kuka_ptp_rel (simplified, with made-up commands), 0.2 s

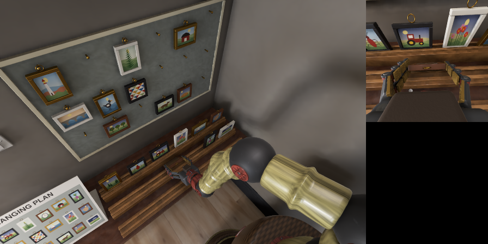R joints -5 16 78 77 7 -50 -1, 650 27 79, 85 -2 -53, -2 -100 0, 99. Torso joints 244. Base. Camera 257 293 1037, 49 -39 -78, -62 -79 1

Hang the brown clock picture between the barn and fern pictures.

PTP_REL {A1 0.07, A2 -2.96, A3 -0.45, A4 2.49, A5 0.01, A6 0.87, A7 -0.13}
GRIP(86.2)
